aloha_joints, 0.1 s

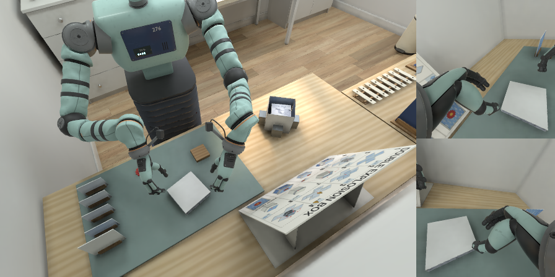R joints 49 34 -37 101 52 -96 118, 586 -107 101, 17 42 -89, 88 -47 -5, 39, tips 13 14 104, 18 66 105, 3 65 105. L joints 63 16 -14 63 73 -87 42, 649 44 136, -18 -41 -89, -95 31 5, 40, tips 13 -13 104, 18 -65 105, 4 -66 105. Torso joints 240. Base. Camera 935 -32 740, -58 15 -80, 34 94 -7
[1.091, 0.278, -0.241, 1.104, 1.270, -1.516, 0.733, 0.50, 0.013, -0.013, 0.104, 0.018, -0.065, 0.105, 0.004, -0.066, 0.105, 0.857, 0.587, -0.643, 1.761, 0.901, -1.678, 2.065, 0.49, 0.013, 0.014, 0.104, 0.018, 0.066, 0.105, 0.003, 0.065, 0.105, 0.240, 0.000, 0.000, 0.000]

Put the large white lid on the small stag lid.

[1.095, 0.274, -0.242, 1.095, 1.268, -1.512, 0.729, 0.50, 0.013, -0.012, 0.104, 0.018, -0.065, 0.105, 0.004, -0.066, 0.105, 0.856, 0.589, -0.643, 1.757, 0.901, -1.672, 2.060, 0.49, 0.013, 0.014, 0.104, 0.018, 0.065, 0.105, 0.003, 0.066, 0.105, 0.240, 0.000, 0.000, 0.000]
